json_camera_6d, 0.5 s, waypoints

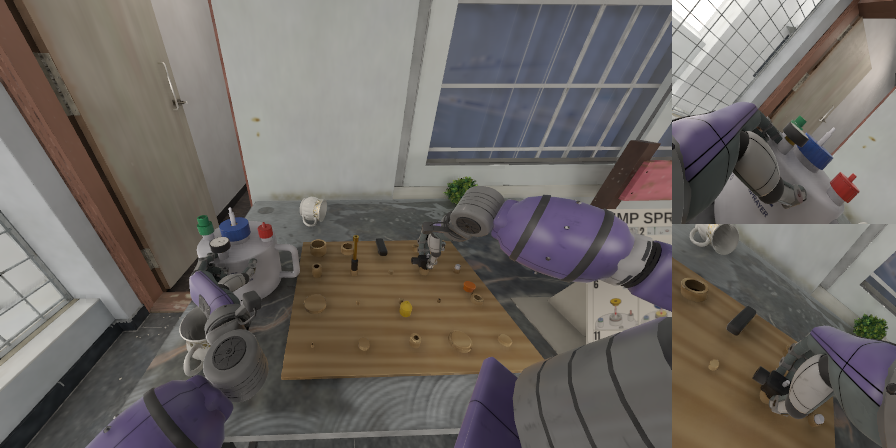R 240 91 601, 1 86 51, 1 -51 86, 24, tips 15 27 124, 23 67 125, 6 64 125, -10 40 66. L -215 76 481, 8 -40 91, 97 23 2, 41, tips 18 -8 124, 15 -86 125, 6 -44 74, -10 -40 66. Base. Head -48 31. Camera 442, 0 -86 -51
{"right": {"position": [0.240, 0.091, 0.601], "rotation": [-1.000, 0.001, 0.011, 0.009, -0.512, 0.859], "gripper": 0.024, "thumb": [0.015, 0.027, 0.124], "index": [0.023, 0.067, 0.125], "middle": [0.006, 0.064, 0.125], "ring": [-0.010, 0.040, 0.066]}, "left": {"position": [-0.215, 0.076, 0.481], "rotation": [0.220, -0.887, -0.406, 0.972, 0.233, 0.017], "gripper": 0.041, "thumb": [0.018, -0.008, 0.124], "index": [0.015, -0.086, 0.125], "middle": [0.006, -0.044, 0.074], "ring": [-0.010, -0.040, 0.066]}, "base": [0.000, 0.000, 0.000], "head": [-0.838, 0.535]}

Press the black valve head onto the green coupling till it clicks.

{"right": {"position": [0.239, 0.090, 0.601], "rotation": [-1.000, 0.006, 0.002, -0.001, -0.512, 0.859], "gripper": 0.006, "thumb": [0.016, 0.038, 0.121], "index": [0.023, 0.060, 0.124], "middle": [0.006, 0.056, 0.123], "ring": [-0.010, 0.040, 0.065]}, "left": {"position": [-0.216, 0.078, 0.482], "rotation": [0.211, -0.891, -0.401, 0.974, 0.225, 0.013], "gripper": 0.040, "thumb": [0.018, -0.008, 0.124], "index": [0.013, -0.085, 0.125], "middle": [0.006, -0.044, 0.074], "ring": [-0.010, -0.040, 0.066]}, "base": [0.000, 0.000, 0.000], "head": [-0.836, 0.535]}
